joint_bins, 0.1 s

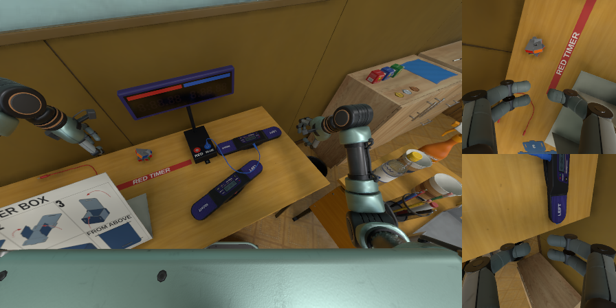R joints 19 26 109 35 -96 -8, 574 -312 143, 47 16 -87, 82 29 49, 23, tips 0 -21 129, 12 19 131, -12 20 130. L joints 8 78 113 76 -91 63, 460 464 222, 22 3 -97, -73 -65 -19, 23, tips 0 21 130, 12 -20 131, -12 -20 131. Torso joints 659. Base. Head 0 55. Camera 125 -2 650, 57 0 -82, 0 -100 0

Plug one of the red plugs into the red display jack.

128 128 129 128 127 128 47 128 128 128 128 128 128 128 128 128 124 133 128 132 134 129 48 128 128 128 128 128 128 128 128 128 128 121 147 126 128 128
